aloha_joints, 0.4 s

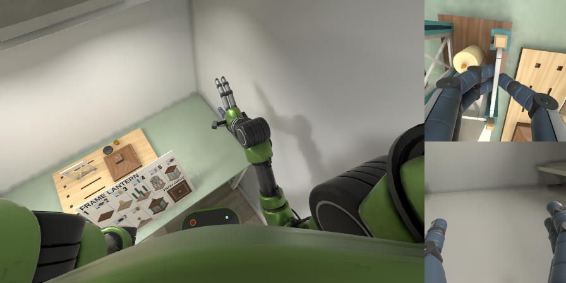R joints -15 -14 140 0 -80 0, 529 -101 445, 96 25 -7, 7 2 100, 126, tips 0 -75 146, 12 74 147, -12 74 147. L joints 83 3 98 30 -79 125, 179 650 164, -5 -2 -100, 88 47 -5, 1, tips 0 10 145, 12 -8 147, -12 -8 146. Torso joints 793. Base. Head -8 64. Camera 93 -8 977, 43 -6 -90, -14 -99 0
[1.455, 0.058, 1.705, 0.529, -1.382, 2.174, 0.01, 0.000, 0.010, 0.145, 0.012, -0.008, 0.147, -0.012, -0.008, 0.146, -0.264, -0.241, 2.442, -0.004, -1.402, 0.005, 1.00, 0.000, -0.075, 0.146, 0.012, 0.074, 0.147, -0.012, 0.074, 0.147, 0.793, 0.000, 0.000, 0.000, -0.138, 1.118]

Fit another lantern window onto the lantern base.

[1.450, 0.065, 1.761, 0.522, -1.434, 2.211, 0.09, 0.000, 0.016, 0.145, 0.012, -0.013, 0.147, -0.012, -0.014, 0.146, -0.263, -0.241, 2.443, -0.004, -1.403, 0.005, 1.00, 0.000, -0.075, 0.146, 0.012, 0.074, 0.147, -0.012, 0.074, 0.147, 0.793, 0.000, 0.000, 0.000, -0.139, 1.115]
